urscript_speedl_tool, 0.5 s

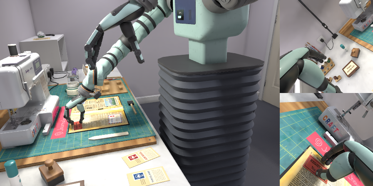R -273 391 755, 0 100 0, -98 0 -21, 20, tips 13 23 105, 18 55 106, 3 56 105. L -51 87 426, 0 100 0, 98 0 22, 81, tips 13 10 103, 18 -89 104, 3 -89 105. Base. Camera 416, -2 35 94, 100 4 0

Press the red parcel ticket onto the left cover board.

speedl(in_tool([-0.001, -0.003, 0.005, 0.00, 0.00, 0.00]), a=5) # right
rq_move(212) # right
set_thumb([0.000, 0.007, 0.000]) # right
set_index([0.000, -0.001, 0.000]) # right
set_middle([0.000, -0.003, 0.000]) # right
speedl(in_tool([0.000, 0.000, 0.000, 0.00, 0.00, 0.00]), a=5) # left
rq_move(0) # left
set_thumb([0.000, 0.000, 0.000]) # left
set_index([0.000, 0.000, 0.000]) # left
set_middle([0.000, 0.000, 0.000]) # left
set_base([0.000, 0.000, 0.000])
